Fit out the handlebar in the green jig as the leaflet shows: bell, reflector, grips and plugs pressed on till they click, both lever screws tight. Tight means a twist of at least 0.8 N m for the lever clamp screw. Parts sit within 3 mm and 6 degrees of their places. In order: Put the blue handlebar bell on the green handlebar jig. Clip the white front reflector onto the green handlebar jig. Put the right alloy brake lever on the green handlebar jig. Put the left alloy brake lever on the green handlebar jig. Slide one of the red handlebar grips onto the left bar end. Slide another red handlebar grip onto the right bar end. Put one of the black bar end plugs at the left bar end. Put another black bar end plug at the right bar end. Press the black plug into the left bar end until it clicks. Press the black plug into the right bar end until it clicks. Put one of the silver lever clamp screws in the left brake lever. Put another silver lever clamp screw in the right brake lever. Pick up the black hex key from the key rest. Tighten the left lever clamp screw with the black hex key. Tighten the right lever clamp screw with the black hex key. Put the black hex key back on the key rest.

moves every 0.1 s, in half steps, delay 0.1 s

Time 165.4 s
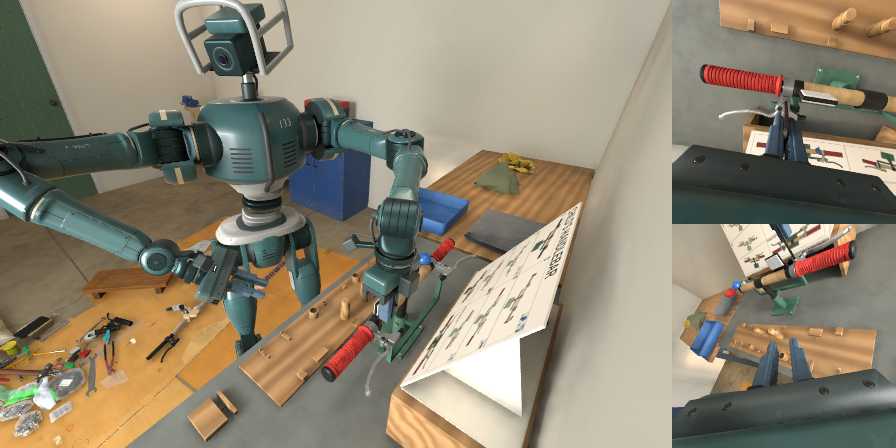C530 R460613377586549511488541410017e353541371 L522611354499600501577500564004e540551427

L486504496502614499500
hold
L498502501501512502500
L502494499501492502500
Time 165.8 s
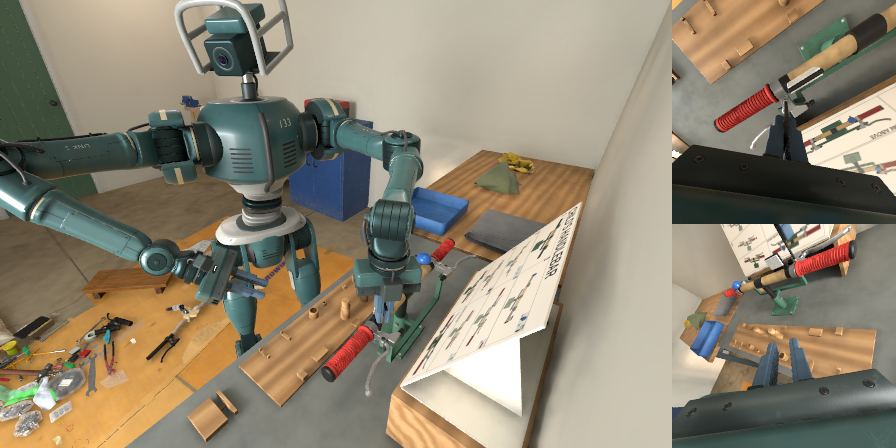C530 R460613377586549511488541410017e353541371 L520611353500600502600499509004e537551425

L500486500500492500500
L500486500500488500500
L503492501500474500500e501486502
L510498503500438500500e506490504
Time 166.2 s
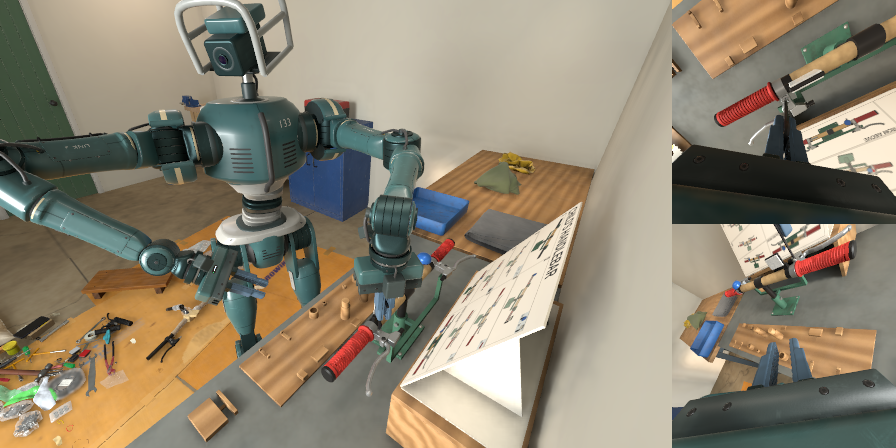C530 R460613377586549511488541410017e353541371 L520609353500600502598500518004e537550425

L512498504500404500500
L511500509500386500500
L510502511500384500500
L506500513497380499500
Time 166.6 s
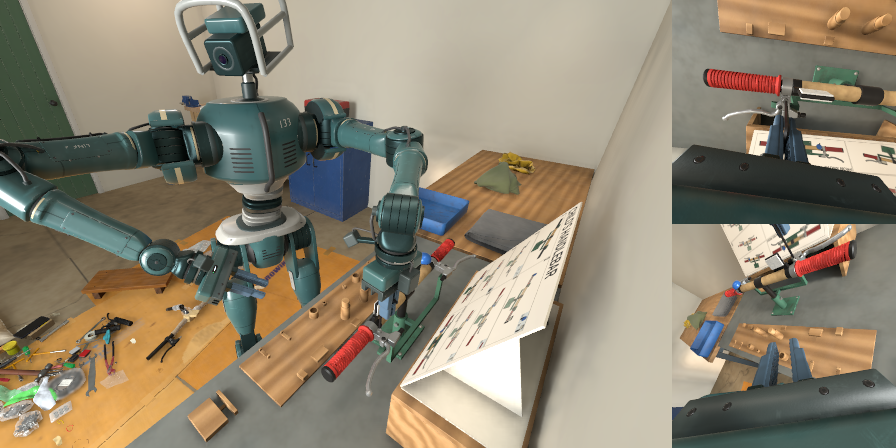C530 R460613377586549511488541410017e353541371 L522609355499600502565500576004e539549427

L505500513497382499500
L500500513500382500500
L500498513501382502500
L496498512500382500500
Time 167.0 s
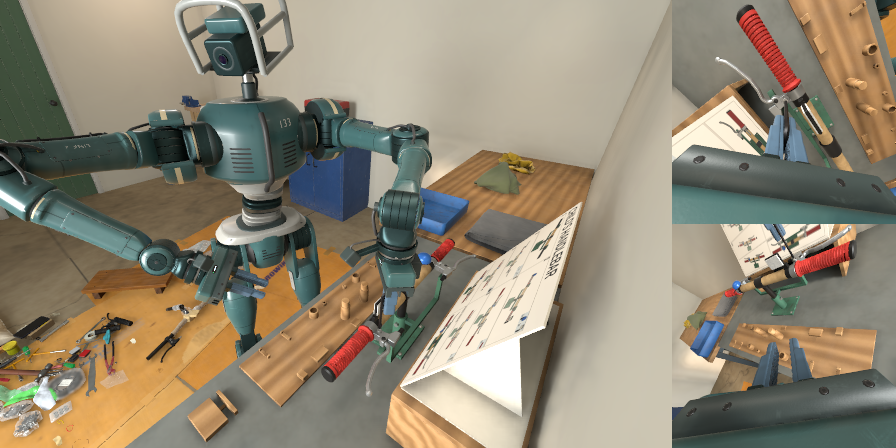C530 R460613377586549511488541410017e353541371 L523609357498600500485500599004e543548430

L494500513500382500500e510486509
L491500510500382500500
L488500508498382501500
L487500505499382498500
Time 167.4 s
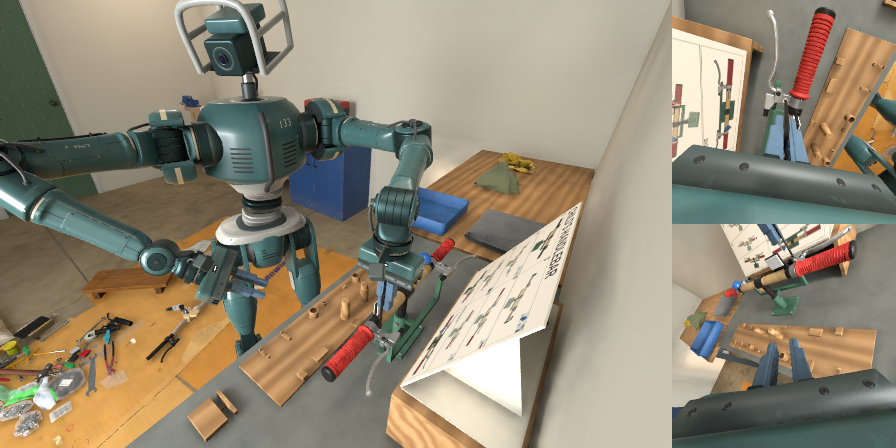C530 R460613377586549511488541410017e353541371 L522609360499600499416499554004e545546431

L486500503499380498500
L485500499500380500500
L486500496498382501500
L487500494498382501500
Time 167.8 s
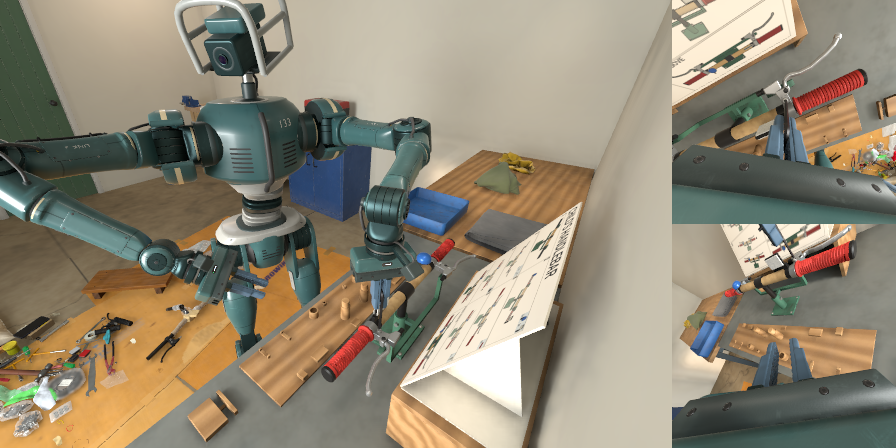C530 R460613377586549511488541410017e353541371 L519609360501600499404500471004e544545431

L489500493500382500500
L492500490500382500500e480486486
L494498487500382500500e480490486
L495498487500382500500e481492488
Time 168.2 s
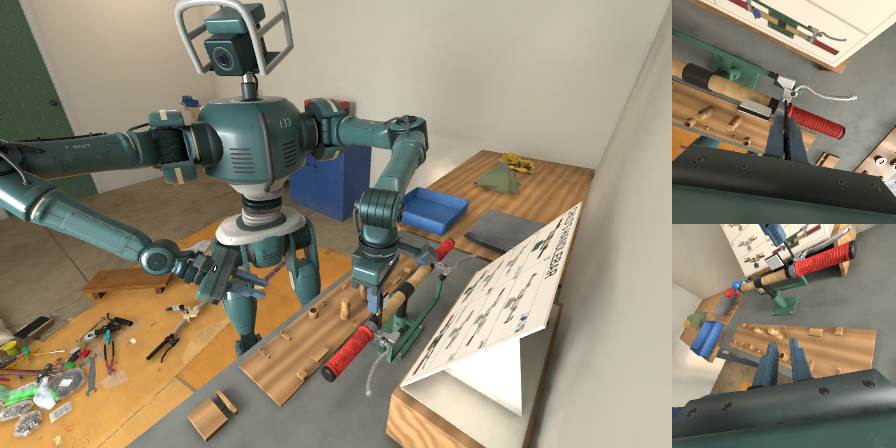C530 R460613377586549511488541410017e353541371 L517609358502600500459500409004e541543429

L497502486500382500500e481498488
L504500486499384498500
L504500488499390498500
L504500492498430501500
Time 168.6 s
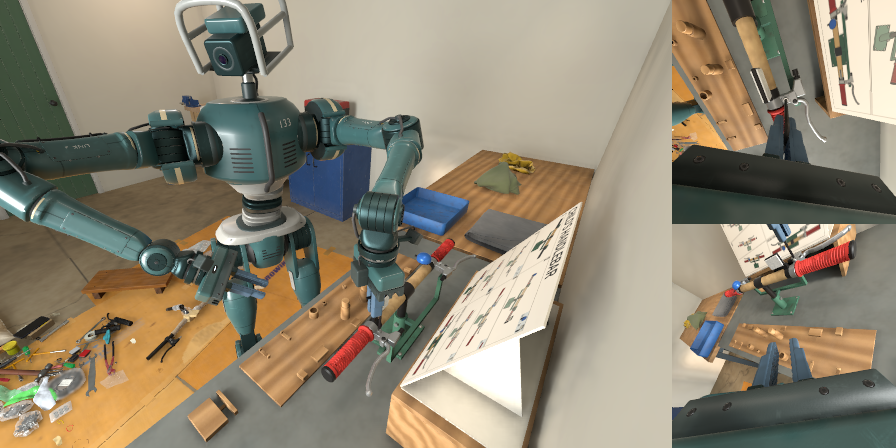C530 R460613377586549511488541410017e353541371 L517609355502600501542500409004e537542426

L501500497
L502500499500496500500
L500500500
hold
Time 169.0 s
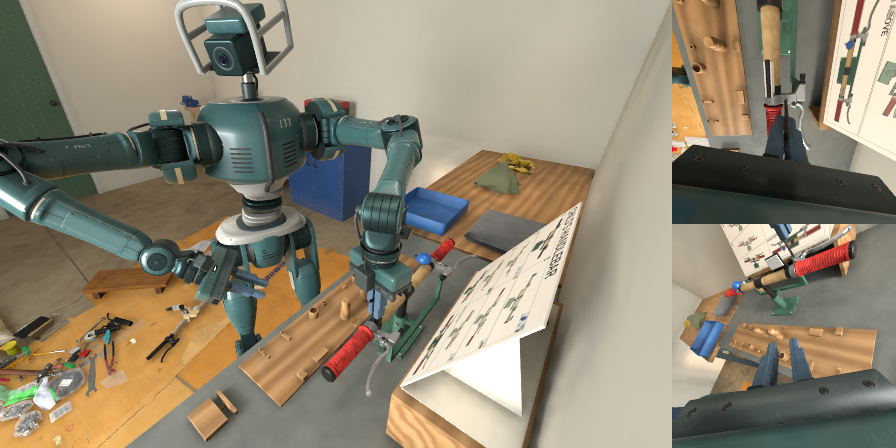C530 R460613377586549511488541410017e353541371 L517609355501600501560500420004e537542426

hold
hold
L503502501500490500500
L503504501500482500500
L502508499500486500500
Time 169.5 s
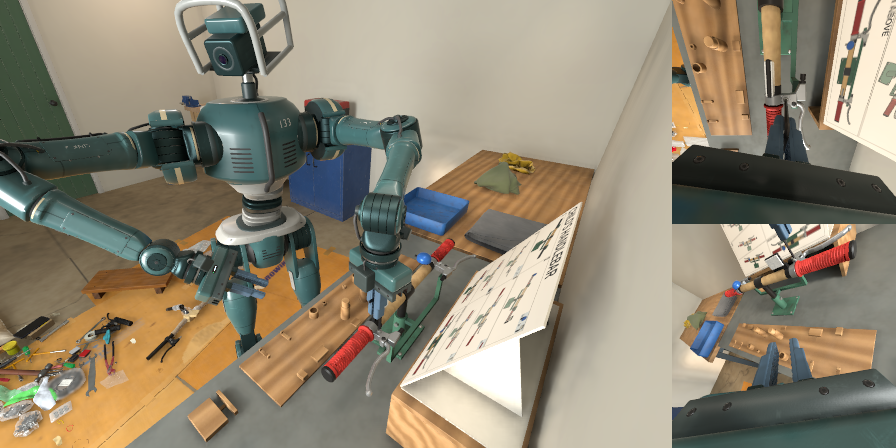C530 R460613377586549511488541410017e353541371 L517609355502600501562500421004e536542426

L502510499500496500500
L500510500500506500500
L499508503500520500500
L496508506500558500500
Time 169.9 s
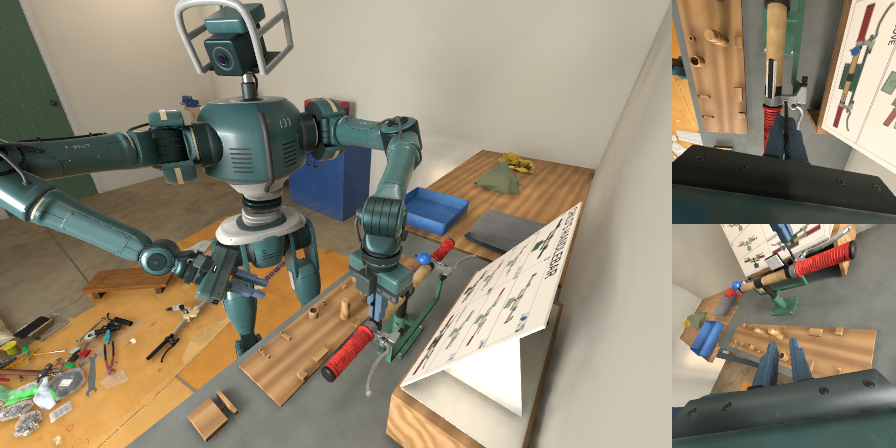C530 R460613377586549511488541410017e353541371 L517611355501600501565500424004e536543425

L495504510500598500500
L496504512502618499500
L498504513503620501500
L503504514503624501500
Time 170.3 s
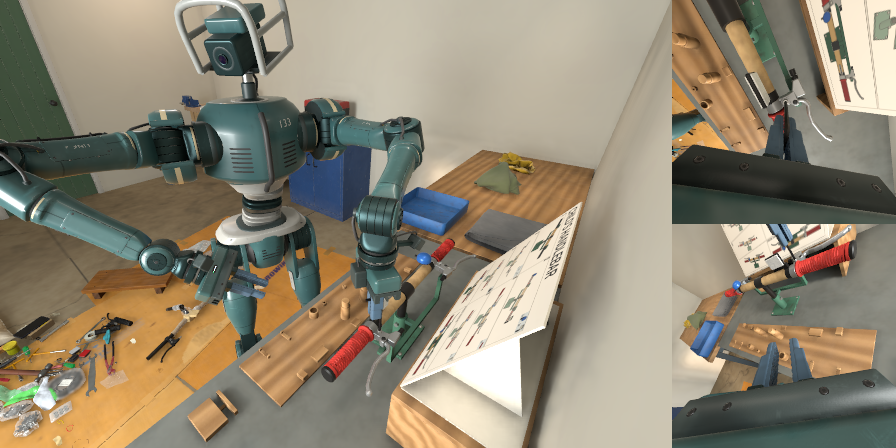C530 R460613377586549511488541410017e353541371 L517611356502600500512500401004e539544427

L505504515501624502500
L508504512500622500500
L510504511500622500500
L513504508502622499500
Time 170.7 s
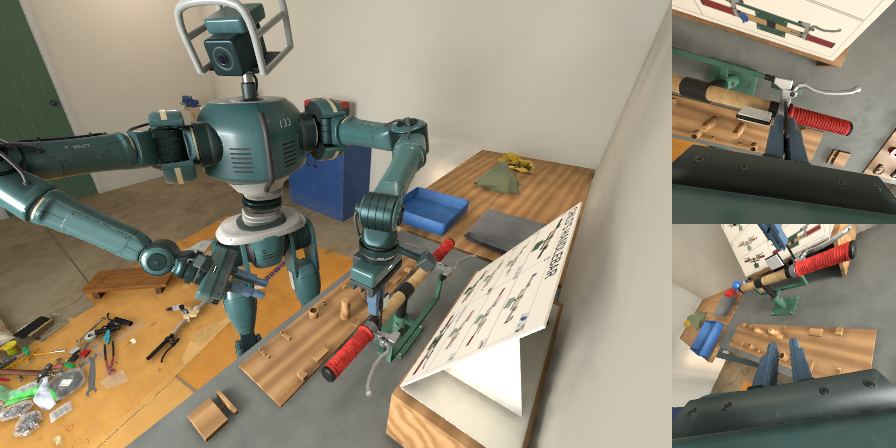C530 R460613377586549511488541410017e353541371 L517611359501600499431500428004e543545430

L515504506502624499500
L515504501502622499500
L515504499502622499500
L513504495502620499500
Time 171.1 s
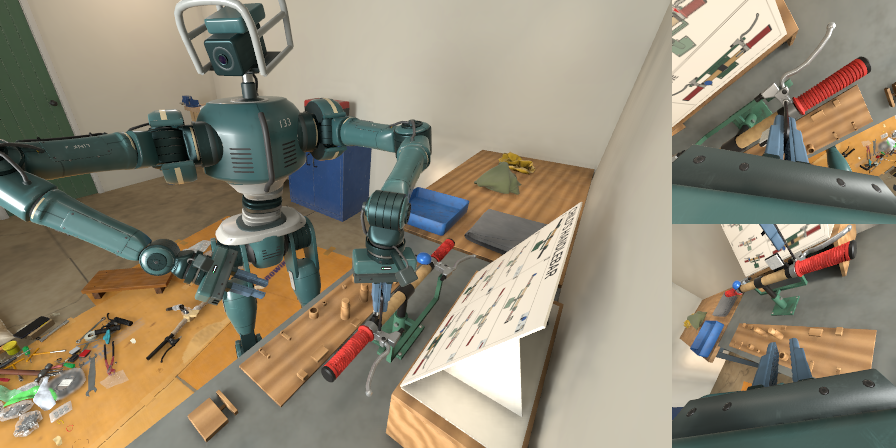C530 R460613377586549511488541410017e353541371 L520611360500600498400500507004e545546432

L513504494502620499500
L511504490500622500500
L509504489500624500500
L506504485502622499500
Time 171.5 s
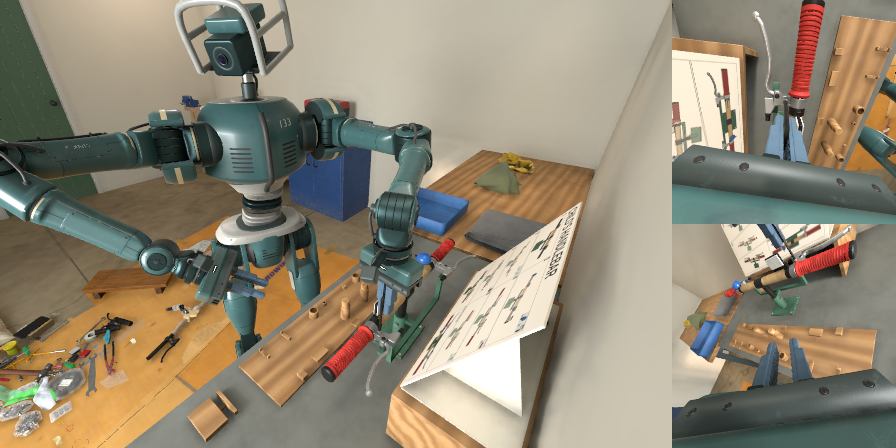C530 R460613377586549511488541410017e353541371 L523611359499600499441500581004e545548431

L501504485502622499500
L499504485500622500500
L495504487500622500500
L492504488502620499500
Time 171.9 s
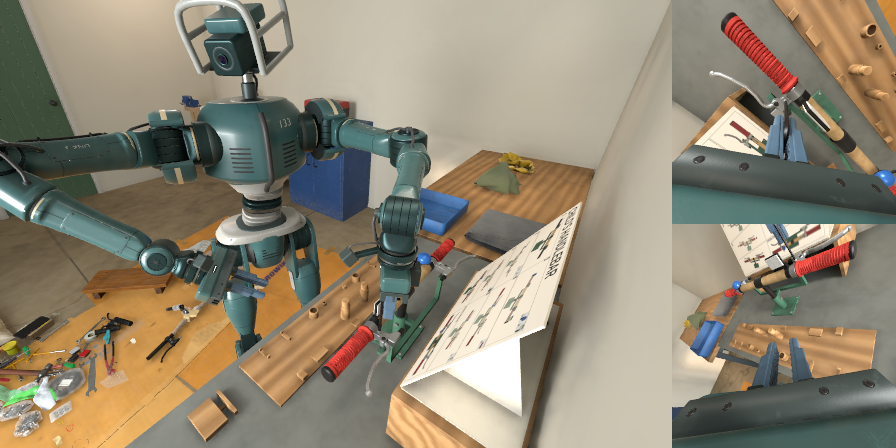C530 R460613377586549511488541410017e353541371 L523611356498600500525500597004e542550429

L490504489502622499500
L489504491500622500500
L488504496500612500500
L493504498500564500500
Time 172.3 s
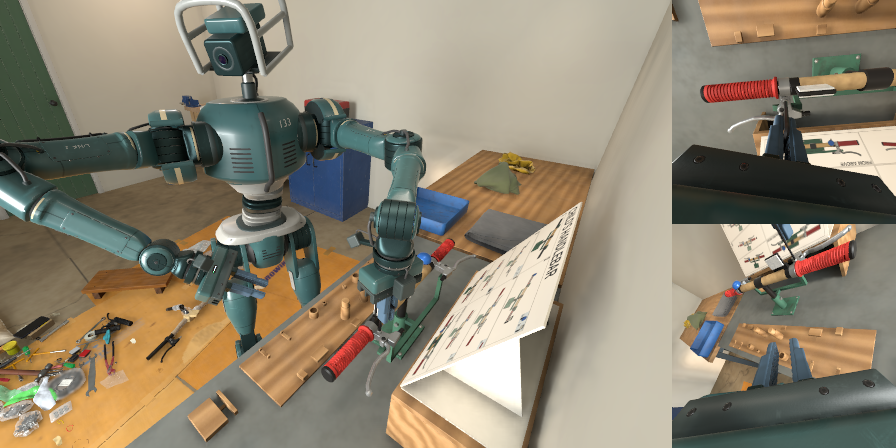C530 R460613377586549511488541410017e353541371 L521611354500600501590500543004e538551426

L497502499500512500500
L500494500501492502500
L500486500500492500500
L502486499500488500500
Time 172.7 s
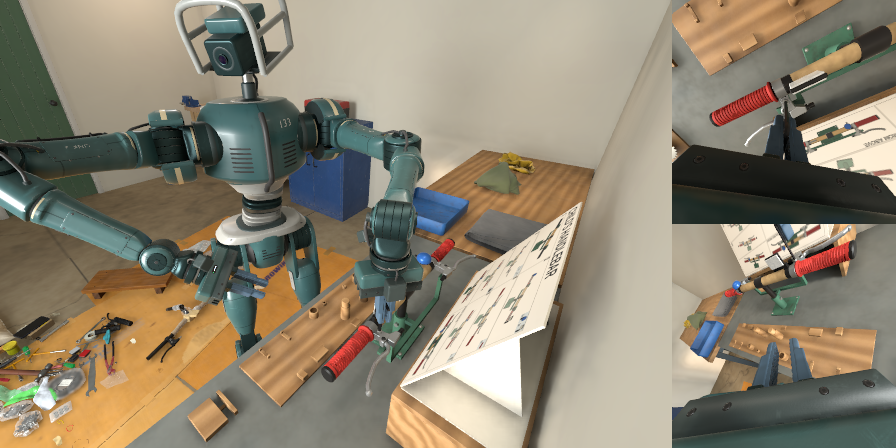C530 R460613377586549511488541410017e353541371 L521611353500600501598500520004e538551426

L504492501500472500500e500488500
L508498504500438500500
L510498505500404500500
L510500509500386500500
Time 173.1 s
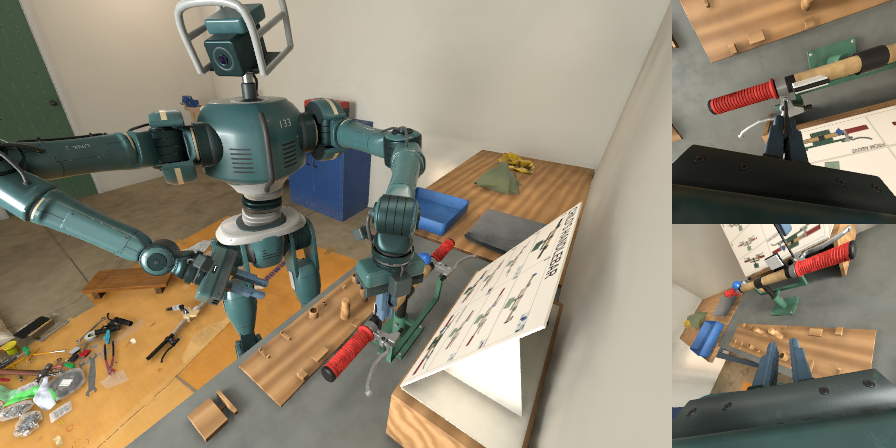C530 R460613377586549511488541410017e353541371 L521609354500600501591500542004e538549426

L510500511498382501500
L506500513498382501500
L505498513500382500500
L500498513500382500500
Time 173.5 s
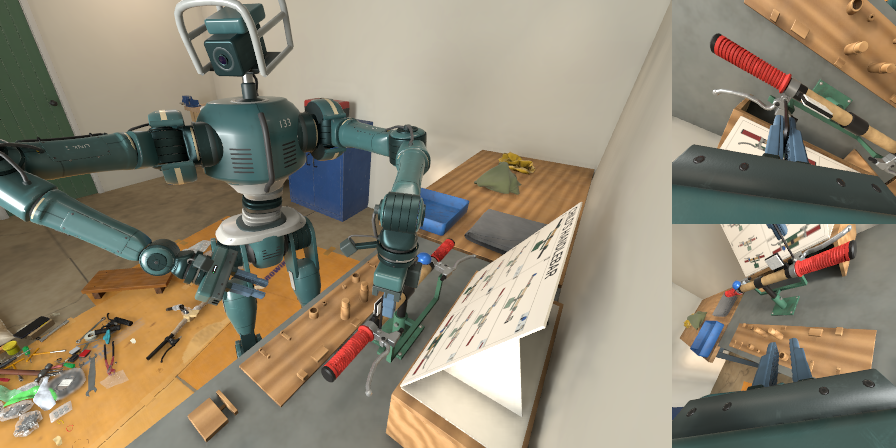C530 R460613377586549511488541410017e353541371 L523609356499600500530500595004e542548429

L496500514500384500500
L494500513500382500500
L493500511498382501500e509486507
L491500510498382501500
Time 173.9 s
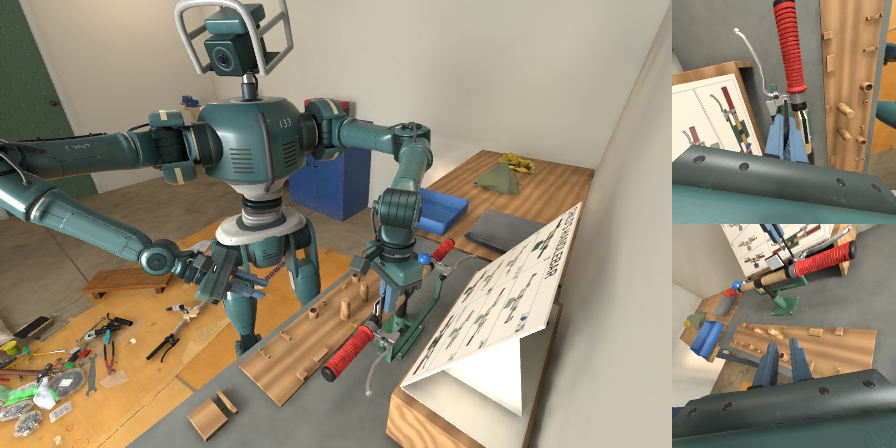C530 R460613377586549511488541410017e353541371 L523609359499600500447500585004e544547431

L488500508500380500500
L487500505500382500500
L485500501500384500500
L484500497500382500500
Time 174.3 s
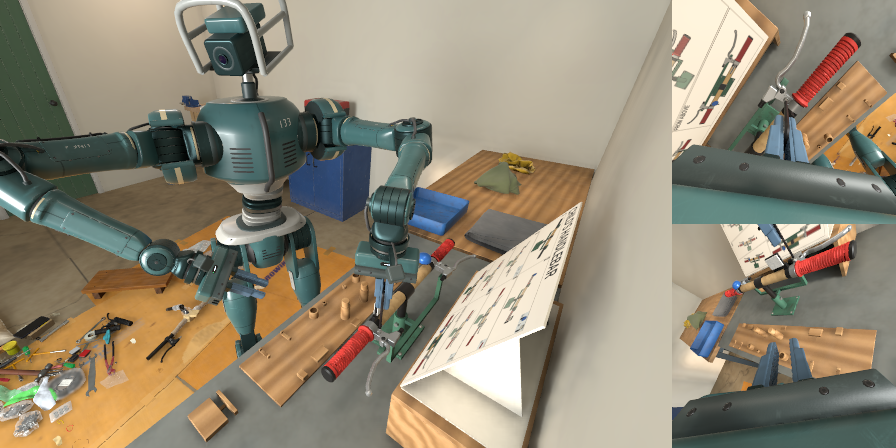C530 R460613377586549511488541410017e353541371 L521609360500600499401500516004e545545432

L485500494500382500500
L487500494498382501500
L490500491497380499500e483486487
L492500488500382500500
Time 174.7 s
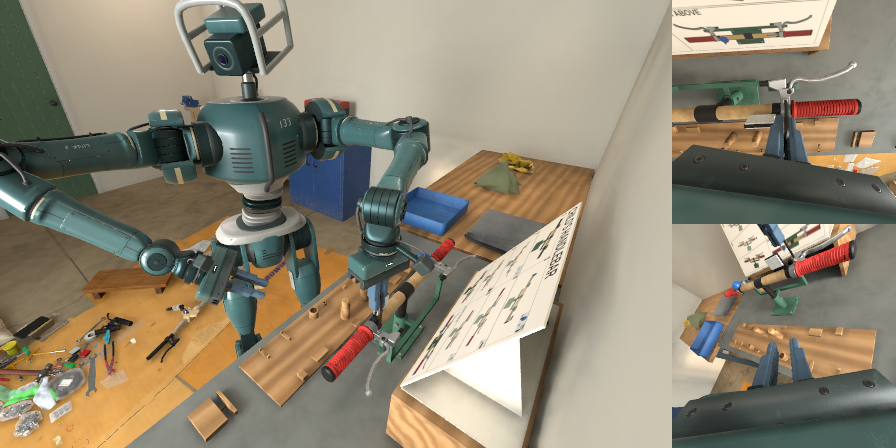C530 R460613377586549511488541410017e353541371 L518609359501600499423500436004e543544430

L495498487500382500500
L498500488500382500500
L500500487500382500500
L504500486500384500500
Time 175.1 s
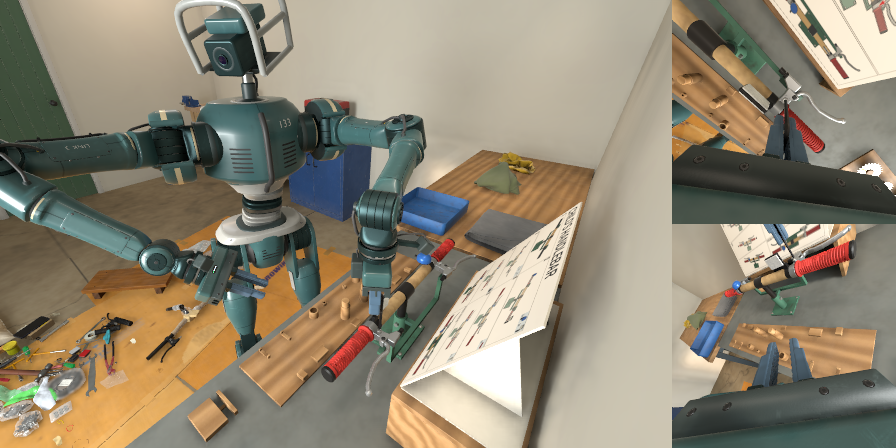C530 R460613377586549511488541410017e353541371 L517609357502600500499500400004e539542427

L506500487499392498500
L504500492500430500500
L501500497498474501500
hold
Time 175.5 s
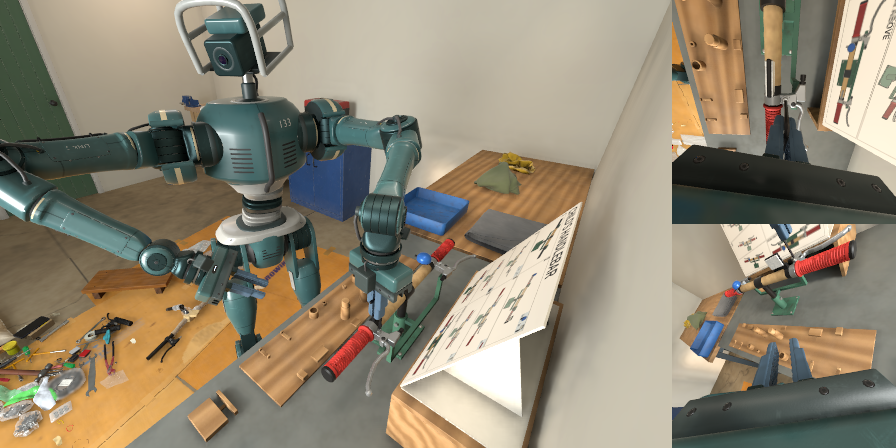C530 R460613377586549511488541410017e353541371 L517609354501600502565500424004e536542425

hold
L500500500500494500500
L503504501500488500500
L503508501500490500500
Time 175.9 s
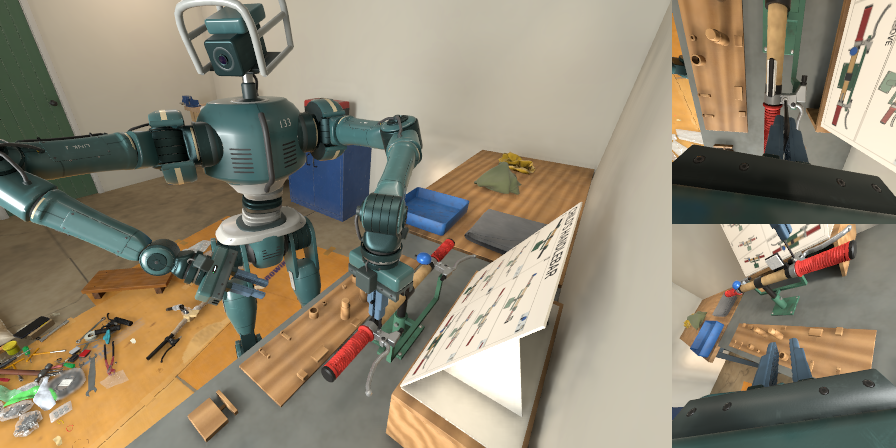C530 R460613377586549511488541410017e353541371 L517609354501600501567500426004e536542426

L500510500500498500500
L498510501500506500500
L499508503500520500500
L496506506502558499500
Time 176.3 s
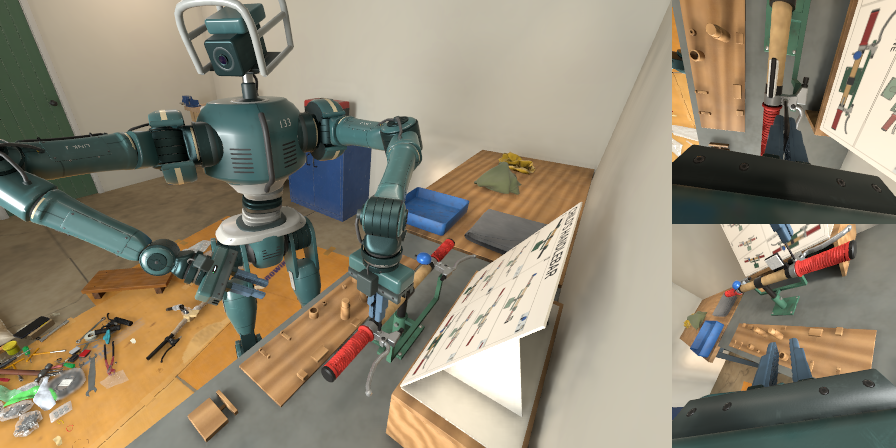C530 R460613377586549511488541410017e353541371 L517611355501600501569500428004e537543425

L494504508502594499500
L496504512502612499500
L498504513500620500500
L501504515501618502500
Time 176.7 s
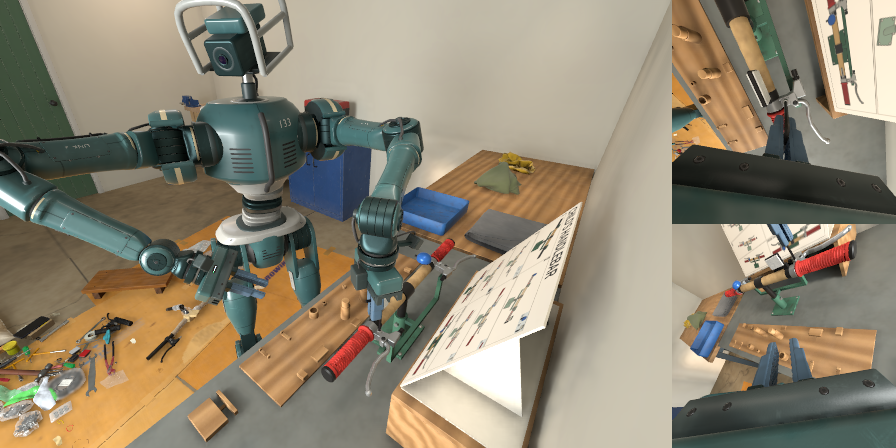C530 R460613377586549511488541410017e353541371 L517611356502600501518500402004e538544426

L505504513503620501500
L506504513502620499500
L510504511500620500500
L512504511501620502500
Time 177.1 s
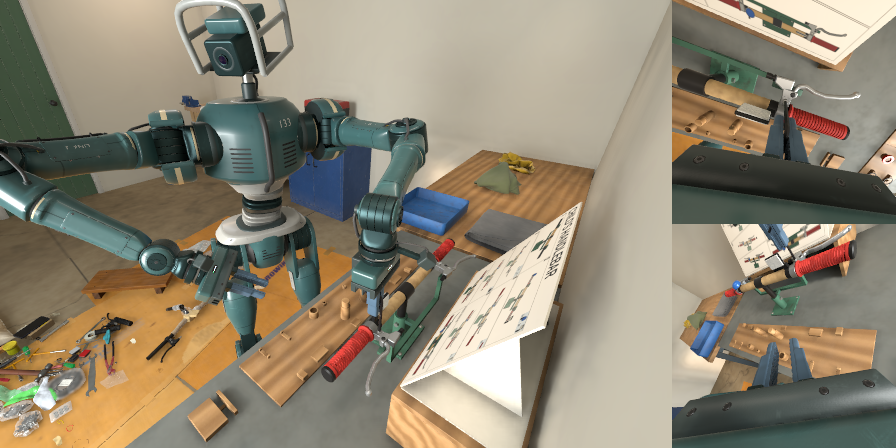C530 R460613377586549511488541410017e353541371 L517611359502600499437500423004e542545429

L515504506502618499500e512504511
L514504504502620499500e506500504
L515504499502618499500e503504501
L514504497502618499500
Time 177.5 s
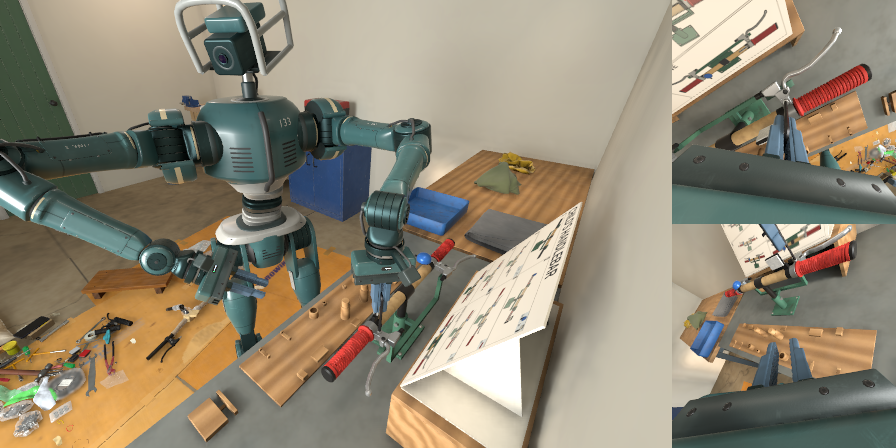C530 R460613377586549511488541410017e353541371 L520611360500600498400500499004e545545431

L513504494502618499500
L512504492500618500500
L509504490500618500500
L506504487500618500500
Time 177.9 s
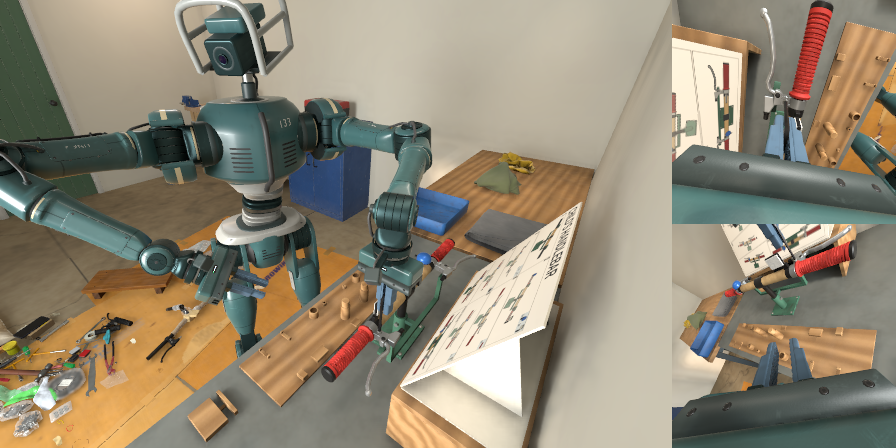C530 R460613377586549511488541410017e353541371 L522611359499600499434500575004e545547431

L504504486502618499500
L501504485502620499500
L497504486500620500500
L494504487500618500500
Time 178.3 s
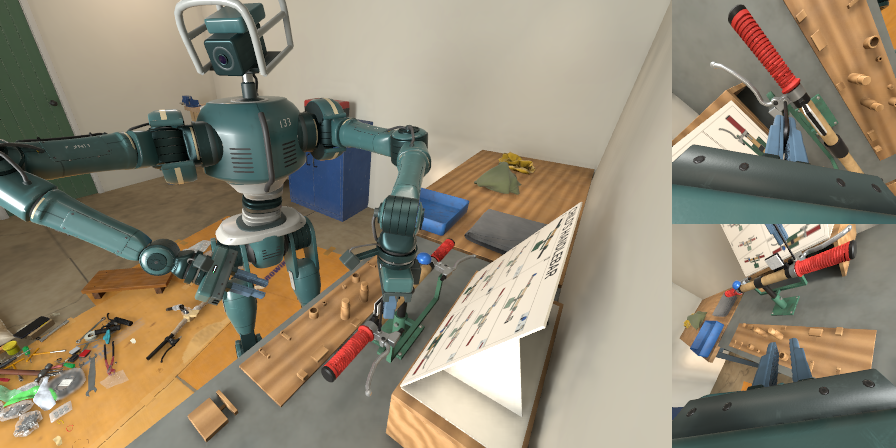C530 R460613377586549511488541410017e353541371 L523611356499600501514500599004e542549429

L492504490502618499500
L490504491502620499500
L487504492502618499500
L488504496500578500500
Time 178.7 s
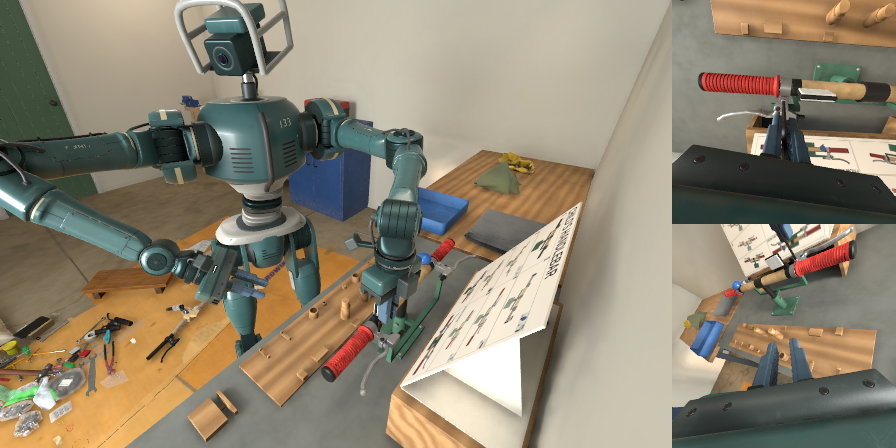C530 R460613377586549511488541410017e353541371 L522611354499600501583500556009e539550426

L491504499500536500500
hold
hold
L494504500503494501500
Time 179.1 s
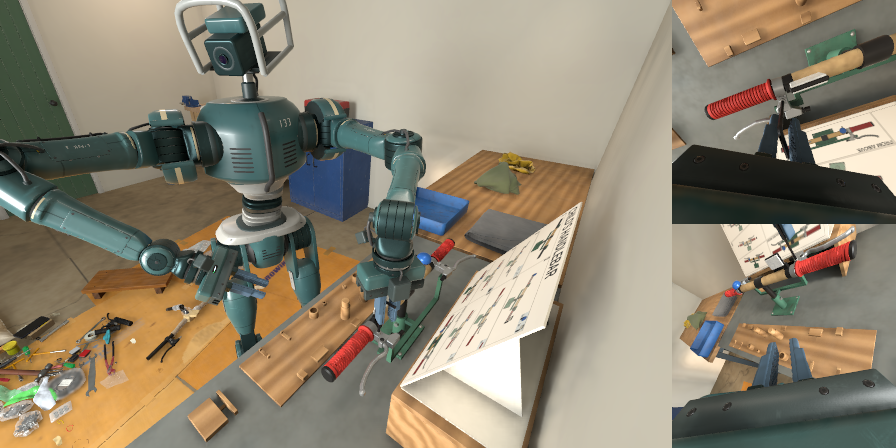C530 R460613377586549511488541410017e353541371 L522611353500600501596500528015e538551426

L494504500503482501500
L494504500502474499500
L494504500500472500500
L496504499500470500500
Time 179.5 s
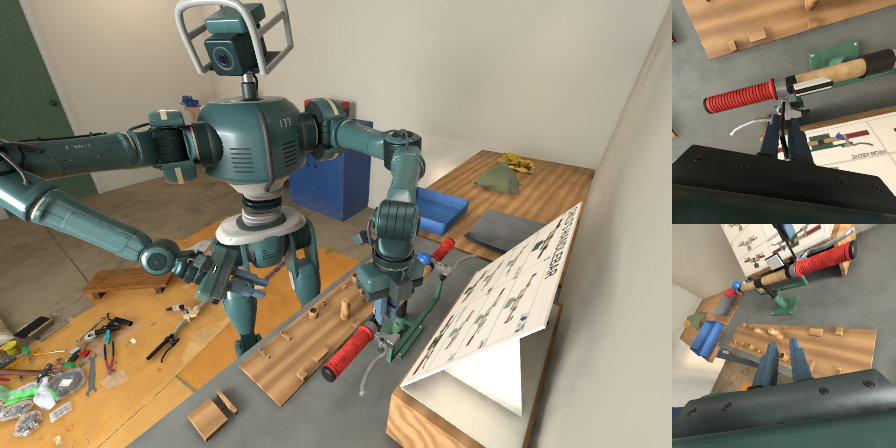C530 R460613377586549511488541410017e353541371 L521611353499600501591500541012e538551426

L496504499500470500500
L496504499500470500500
L496504499500470500500
L497504499500472500500
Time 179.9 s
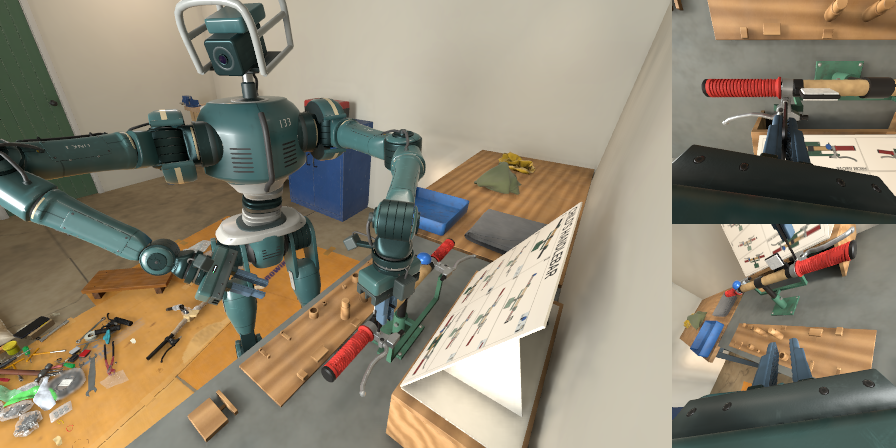C530 R460613377586549511488541410017e353541371 L521611354499600501579500562006e538551426

L500504500500476500500
L500504500500476500500
L500504500500478500500
L500502500500484500500
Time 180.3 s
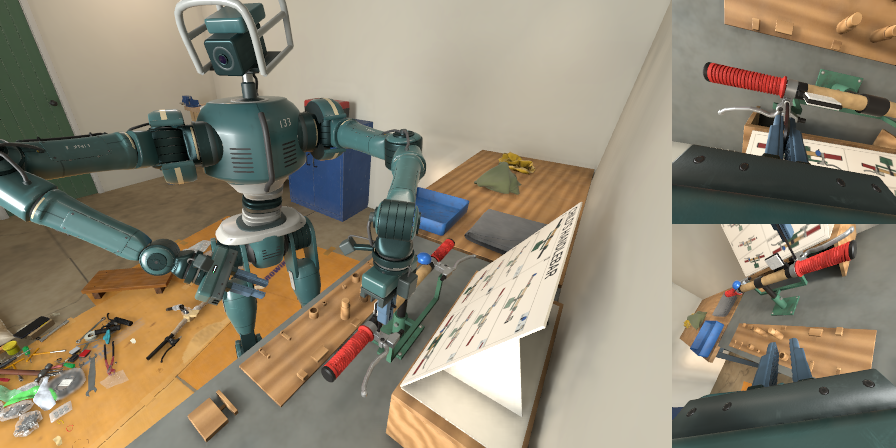C530 R460613377586549511488541410017e353541371 L521612354499600501565500576004e539551426

hold
hold
L500500500
L500498500
L500494500
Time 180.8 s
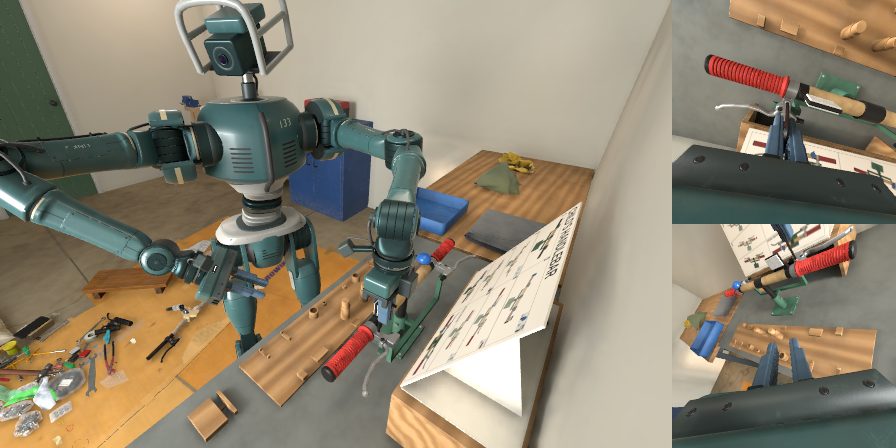C530 R460613377586549511488541410017e353541371 L522612354499600501560500580004e539550426

L500490500
L500488500
L500490500
L500494500
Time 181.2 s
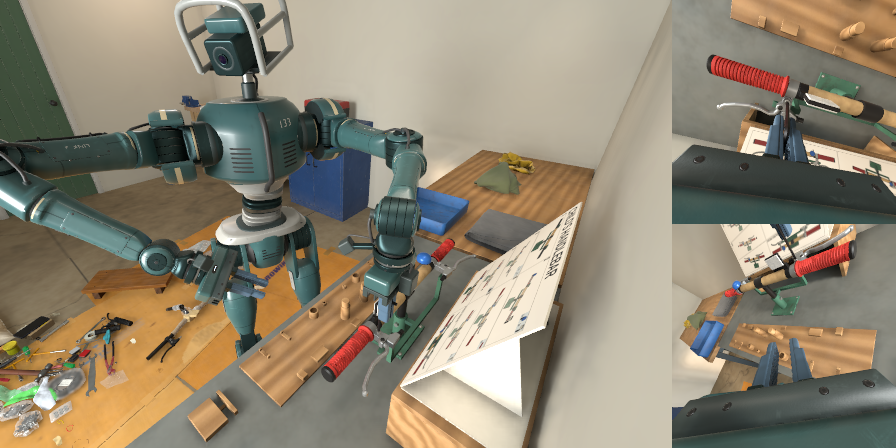C530 R460613377586549511488541410017e353541371 L522610354499600501559500580004e539550427

hold
hold
L500478500
L500454500
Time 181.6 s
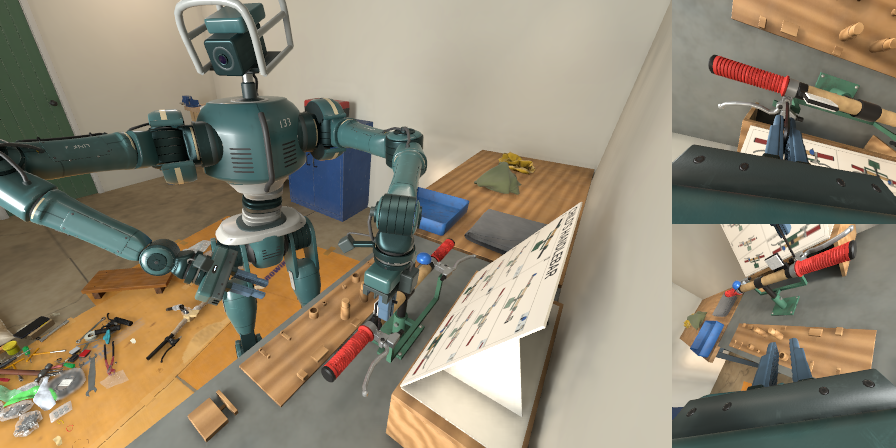C530 R460613377586549511488541410017e353541371 L522609354499600501559500581004e539549427

L498434501500498500500
L493434505500490500500e499462503
L474450517500470500500e505462507
L454472531500450500500
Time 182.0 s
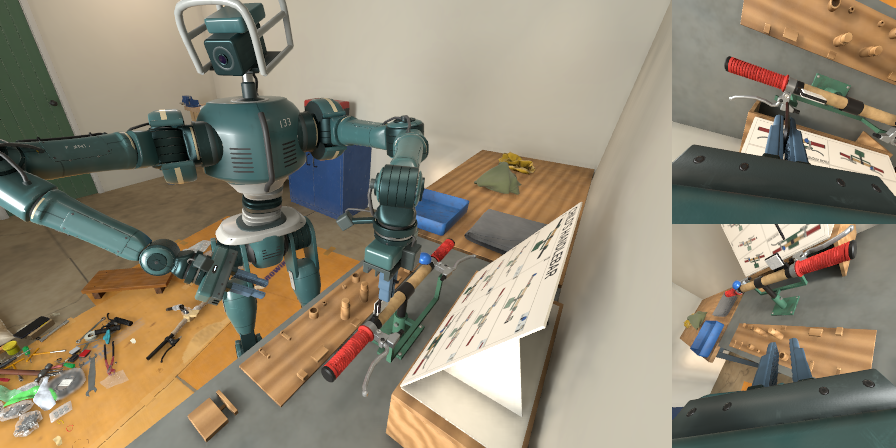C530 R460613377586549511488541410017e353541371 L520596354499600500555500584004e539543427

L438488541501436502500
L433496544501430502500
L431504545503426501500
L433508544508426504500
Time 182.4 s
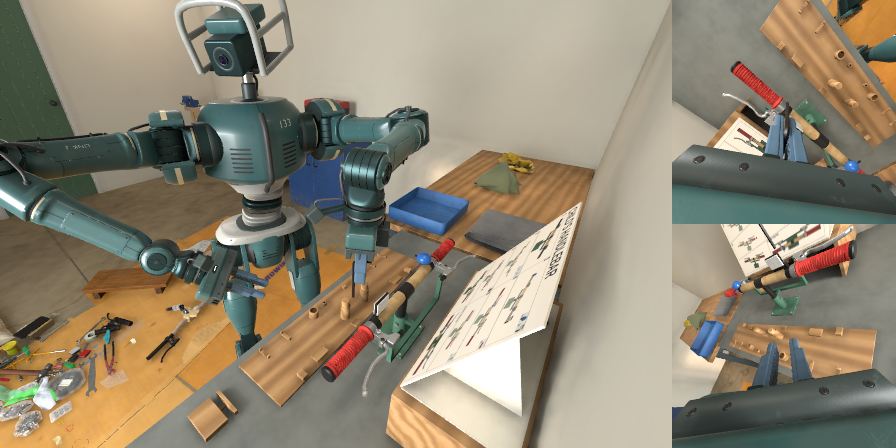C530 R460613377586549511488541410017e353541371 L508594363499600500512500599004e542539430

L440522540520430508500
L448536533532436512500
L452546527540440518500
L455548524543444521500
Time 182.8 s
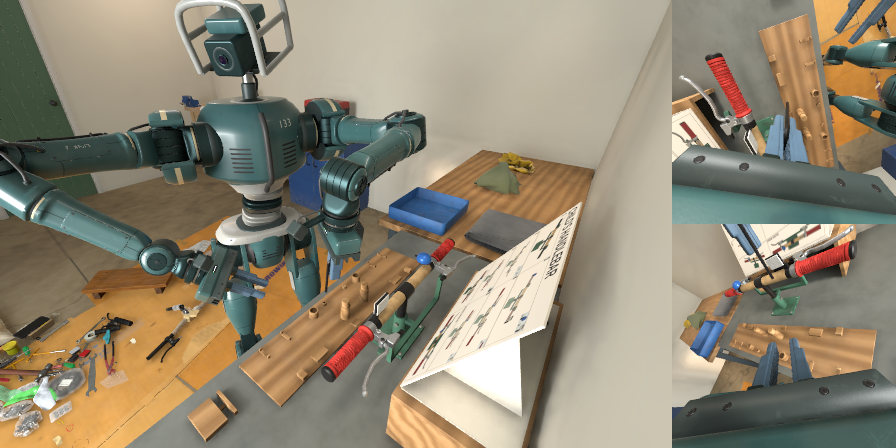C530 R460613377586549511488541410017e353541371 L495599371490598515463482591004e540540428

L457548523543444521500
L457548523543444521500
L462542517538450519500
L467536514533458516500
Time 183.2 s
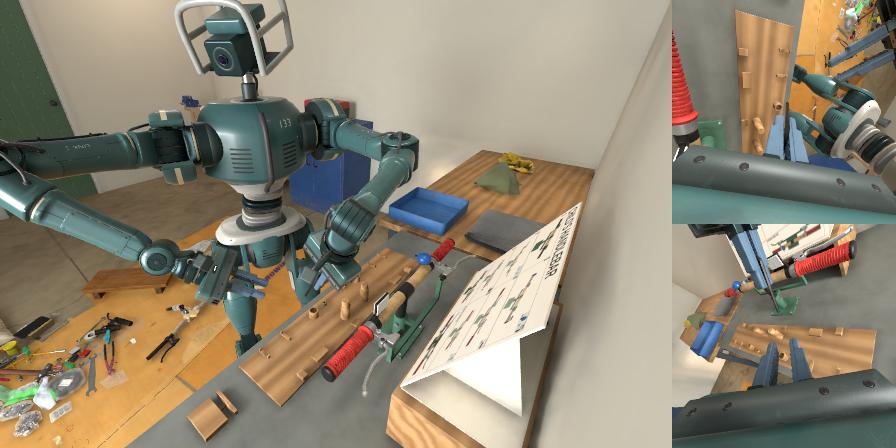C530 R460613377586549511488541410017e353541371 L486609376465587535437450560004e536552425

L474526509524468513500
L483518506516478509500
L492508503508488504500
hold
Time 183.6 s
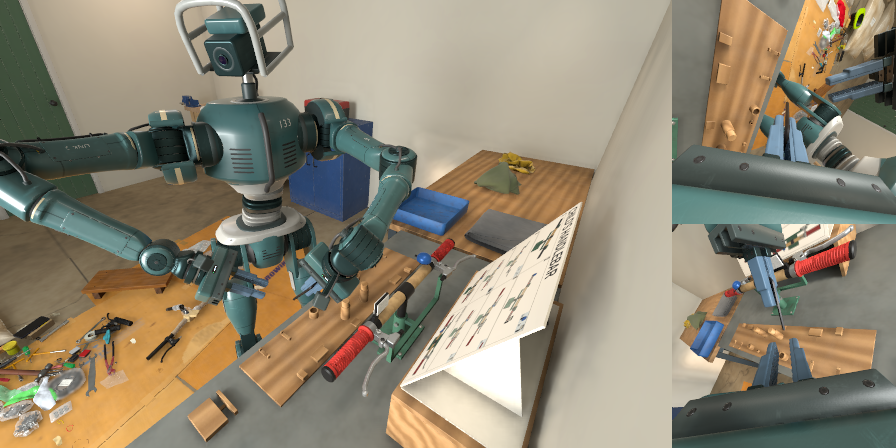C530 R460613377586549511488541410017e353541371 L481614378450577540432437537004e536560425

hold
hold
R518510502
R535520505
R544524506502502499500
